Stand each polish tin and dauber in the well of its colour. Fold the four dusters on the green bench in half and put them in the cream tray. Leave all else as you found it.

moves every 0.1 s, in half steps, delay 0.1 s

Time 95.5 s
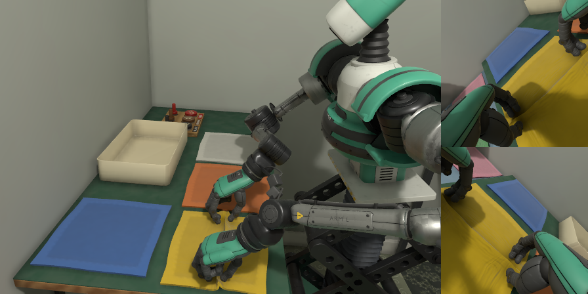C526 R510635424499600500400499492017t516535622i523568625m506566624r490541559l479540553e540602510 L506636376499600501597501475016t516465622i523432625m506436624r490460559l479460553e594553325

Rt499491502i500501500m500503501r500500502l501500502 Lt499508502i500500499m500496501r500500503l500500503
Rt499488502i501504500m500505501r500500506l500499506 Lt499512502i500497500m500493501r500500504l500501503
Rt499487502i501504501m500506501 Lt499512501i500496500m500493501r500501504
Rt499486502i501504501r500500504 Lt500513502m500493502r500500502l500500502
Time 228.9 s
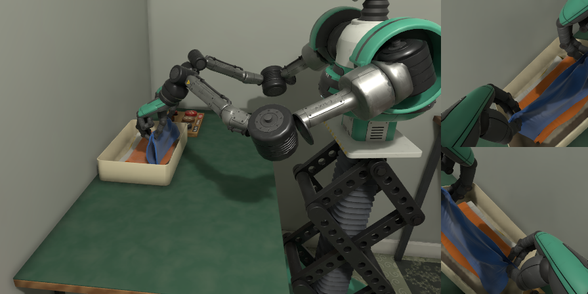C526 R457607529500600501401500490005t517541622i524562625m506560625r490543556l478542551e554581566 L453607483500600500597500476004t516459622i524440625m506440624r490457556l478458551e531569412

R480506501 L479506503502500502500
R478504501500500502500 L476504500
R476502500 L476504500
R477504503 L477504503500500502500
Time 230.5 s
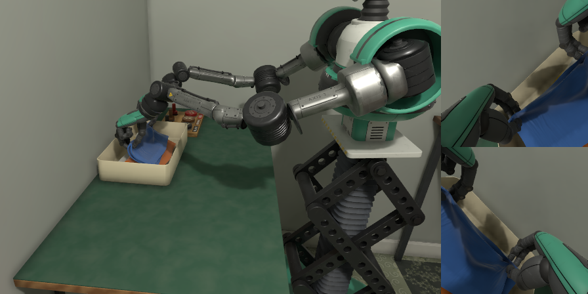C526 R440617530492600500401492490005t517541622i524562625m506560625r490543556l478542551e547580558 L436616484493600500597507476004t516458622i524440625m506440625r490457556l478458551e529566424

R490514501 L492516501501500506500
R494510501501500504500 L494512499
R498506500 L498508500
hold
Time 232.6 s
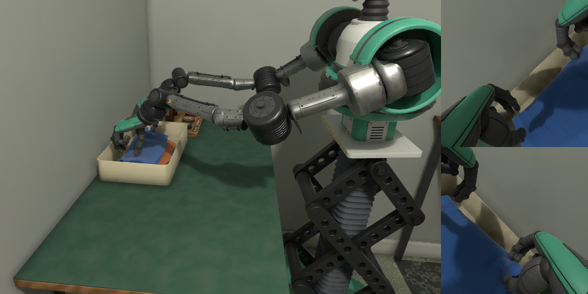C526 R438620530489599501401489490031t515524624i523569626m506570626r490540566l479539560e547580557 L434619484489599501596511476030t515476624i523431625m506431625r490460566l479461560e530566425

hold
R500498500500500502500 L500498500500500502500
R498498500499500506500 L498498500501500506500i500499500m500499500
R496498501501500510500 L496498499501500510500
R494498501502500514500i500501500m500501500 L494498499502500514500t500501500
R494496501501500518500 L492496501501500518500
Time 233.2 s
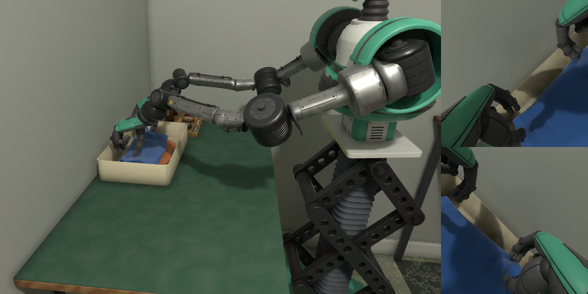C526 R437619531484599502402484490031t515524624i523569626m506570626r490540566l479539560e549581558 L433619485484599501596515476031t515476624i523430625m506430625r490460566l479461560e531568424

R494496501501500520500t500499501i500501500 L492498501501500522500t500501500i500499500m500499500
R492494501501500522500 L491496503501500522500t500501500
R492492501501500520500t500498500i500502500m500501500 L492494501503500523500t500502500i500498500m500498500e504508486
R492486499501500518500 L490486499503500521500e500506488
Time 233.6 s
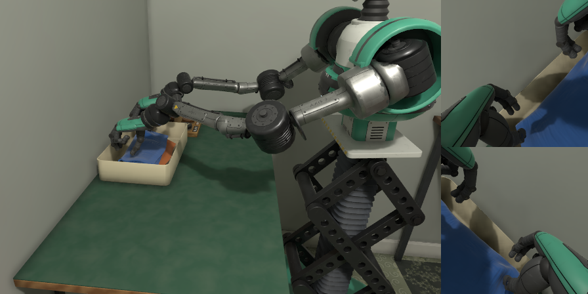C526 R435618531470595502405471490033t515523625i523571626m506571626r490540566l479539560e552584559 L431618485470595502592530476033t515477624i523429625m506429626r490460566l479461560e532571421

R492480499502500516500m500502500 L490482499502500516500t500502500m500498500
R494476499t500499500 L496478501i500499500
R496472501501500504500t500498500i500501500m500502500 L498472500i500499500m500499500
R498470502 L498470500t500501500
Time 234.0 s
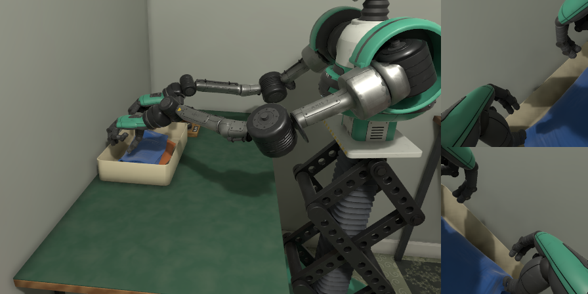C526 R433614531462592503408462490036t515522624i523572626m506573626r490540566l479539560e553585559 L429614485461592503589538476037t515479624i523427625m506427626r490460566l479461560e532571419

R500472502i500502500 L498470500t500501500i500499500m500499500
R498472500t500499500i500501500 L498472500t500501500
R500478500 L498476500
R500484500 L500484500
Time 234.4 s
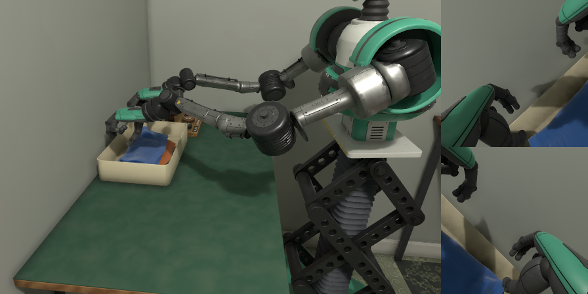C526 R432609531461592503408462489039t515520624i524574626m506574626r490540566l479539560e552583560 L429609485461592503589538476039t515480624i524426625m506426626r490460566l479461560e531569418

R500490500 L500490500
hold
L500498500
hold
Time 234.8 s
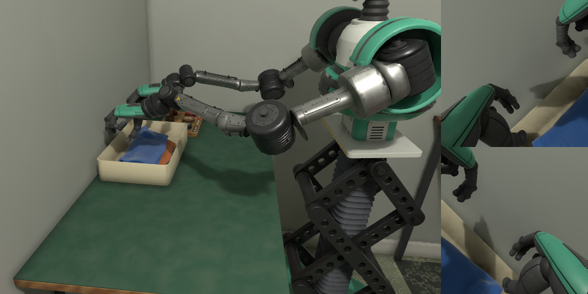C526 R432607531461592504408462489039t515520624i524574626m506574626r490540566l479539560e552583560 L429607485461592503589538476039t515480624i524426625m506426626r490460566l479461560e531569418

hold
L502500500500500502500
Rt500498500i500501500m500502500 L502498500t500502500i500498500m500498500
R508496499e504498511 L509496497500500500500
R518492501t500498500i500502500m500502500 L515490496500500498500t500502500i500498500m500498500
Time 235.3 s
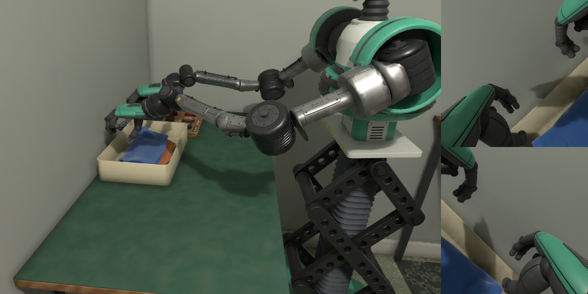C526 R433607531461592503408462489042t515518624i524575626m506575626r490540566l479539560e552583560 L429607485461592503589539476042t515481624i524425625m506425626r490460566l479461560e531569417

R533486499499502496500t500496500i500504499m500504499 L532486491501500496500t500504500i500496500m500497500
R547478499497502493500t500498500i500502499m500502499 L546478489499500494500t500503500i500498500m500498500
R559474497497500493500t500493500i500507500m500506500 L561474485499500492500t500507500i500494500m500494500e509504451
R569474498499500492500t500497500i500503500m500502500 L567472484499500492500t500502500i500498500m500498500
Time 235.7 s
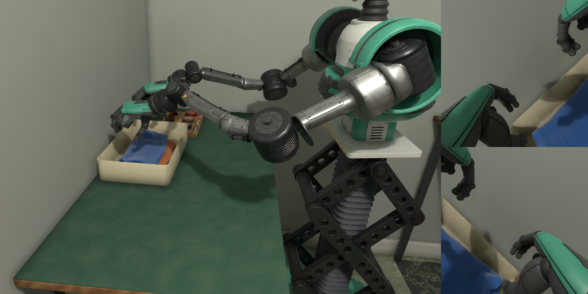C526 R442603531464593502407465490049t515515624i524579625m506579625r490540566l479539560e557584565 L438603483464593503591535477050t515485624i524421625m506421626r490460566l479461560e533571410

R573474499499500492500t500493500i500507500m500507500 L571474482499500492500t500506500i500494500m500494500
R573478497499500490500t501498500i500502500m500502500 L573478483499500492500t501502500i500498500m500498500
R573482497498500490500t501494500i500506500m500507500 L575482485499500490500t501507500i500493500m500493500
R575486497499502490500t500498500i500502500m500502500 L575486485498500490500t500502500i500498500m500498500
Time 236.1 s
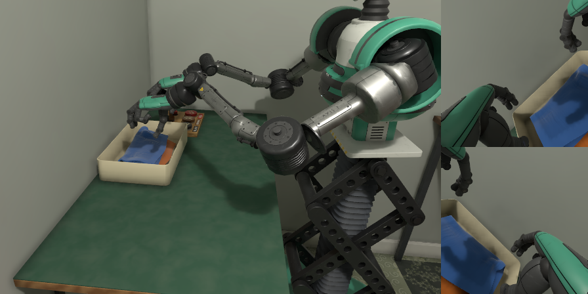C526 R457598530470595502405470490061t515509624i524585625m506585625r490540566l479539560e565585572 L453598479469595503592531476060t515491624i524416625m506416626r490460566l479461560e536573400

R577488497499500490500t500493500i500506500m500506500 L575488483498500490500t500506500i500494500m500494500e513500464
R577486497499500490500t500498500i500502500m500501500 L575488483499500490500t500502500i500498500m500498500e513500464
R575486497498500490500t500493500i500506500m500506500 L575486485499500490500t500507500i500493500m500493500e513500468
R575488497498500490500t500498500i500502500m500502500 L575488485499500490500t500503500i500498500m500498500
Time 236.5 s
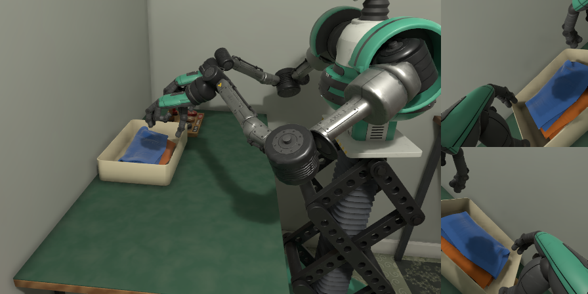C526 R472596530476597502403476491071t515504624i524590625m507589625r490540566l479539560e572584577 L468596476475597502594525476071t515496625i524410626m506410626r490460566l479461560e540573393

R575488497499500490500t500493500i500507500m500507500 L575488485498500490500t500507500i500494500m500493500
R575488497499500490500t500498500i500502500m500503500 L575488485498500490500t500503500i500497500m500497500
R569488498499500492500t500493500i500507500m500507500 L569488486499500490500t500508500i500492500m500492500
R559490497499500492500t500498500i500502500m500503500 L559490486499500492500t500503500i500497500m500497500
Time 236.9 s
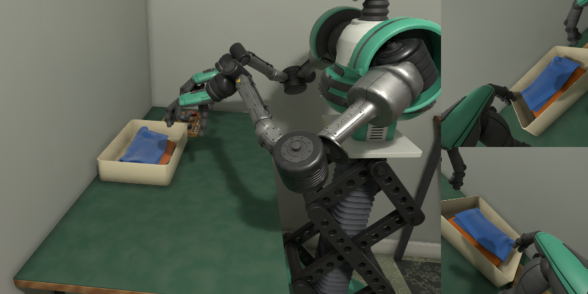C526 R488593529481598501402482491083t515498624i524596625m507596625r490540566l479539560e580582583 L484594473481598501595519476085t515503625i524403626m506404626r490460566l479461560e543574388

R541492498t500493500i500503501m500507500 L540492490499500494500t500507499i500494499m500493499
R524496500501502496500t500492499i500505500m500509500 L525496496t500507498i500494499m500492499
R512498500i500506499
R504500501500500498500i500505498 L504500501500500498500i500497499
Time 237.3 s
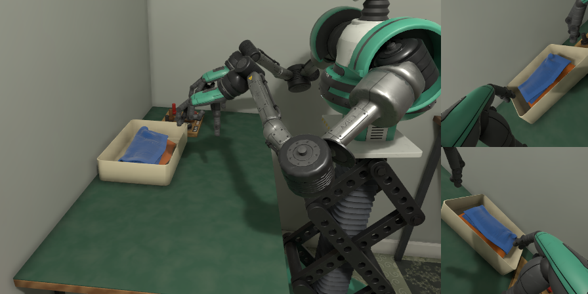C526 R494592529484599501402484491096t515489623i524603625m507606625r490540566l479539560e583581584 L490592472484599501596516476096t515511623i524395625m506395625r490460566l479461560e544575386

R500500500
hold
hold
hold
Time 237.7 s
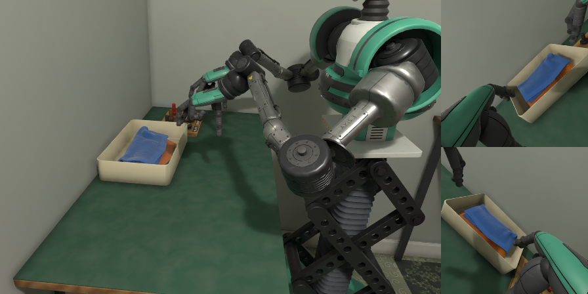C526 R494592529485599501402485491096t515488623i524601626m507606625r490540566l479539560e582581584 L490592472484599501596515476096t515512623i524394624m506394625r490460566l479461560e544575387

hold
hold
hold
hold
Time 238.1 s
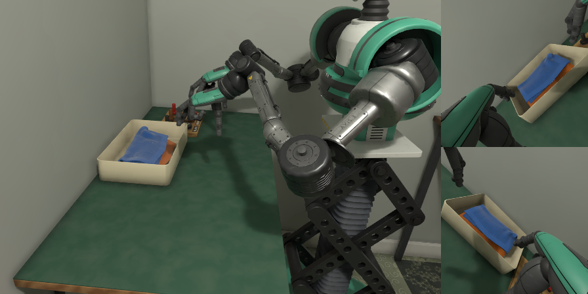C526 R494592529485599501402485491096t515488623i524601626m507606625r490540566l479539560e582581584 L490592472485599501596515476096t515512623i524394624m506394625r490460566l479461560e544575387

hold
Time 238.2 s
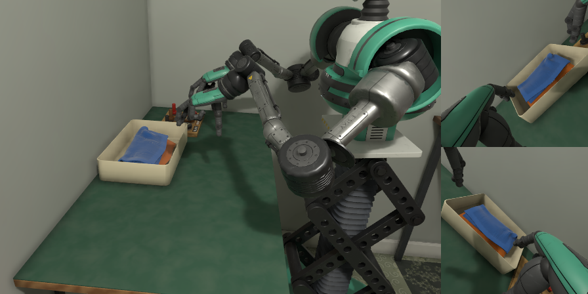C526 R494592529485599501402485491096t515488623i524601626m507606625r490540566l479539560e582581584 L490592472485599501596515476096t515512623i524394624m506394625r490460566l479461560e544575387

hold
hold
hold
hold
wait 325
done
